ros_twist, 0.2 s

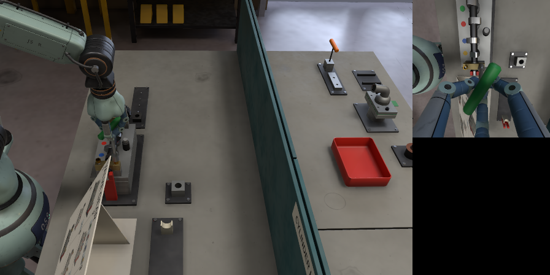R 309 43 253, -2 9 -100, 86 -51 -6, 3, tips 0 -12 147, 9 5 146, -4 5 145. Base. Camera 497 -758 977, 6 73 -68, 100 -6 3

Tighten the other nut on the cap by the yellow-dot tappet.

twist: {linear: {x: -0.009, y: 0.000, z: 0.033}, angular: {x: 0.00, y: 0.00, z: 0.63}}
gripper: {position: 0.000}
thumb: {thumb_x: -0.002, thumb_y: -0.005, thumb_z: 0.006}
index: {index_x: 0.009, index_y: 0.002, index_z: 0.005}
middle: {middle_x: 0.000, middle_y: 0.000, middle_z: 0.000}
cmd_vel: {linear: {x: 0.000, y: 0.000}, angular: {z: 0.00}}
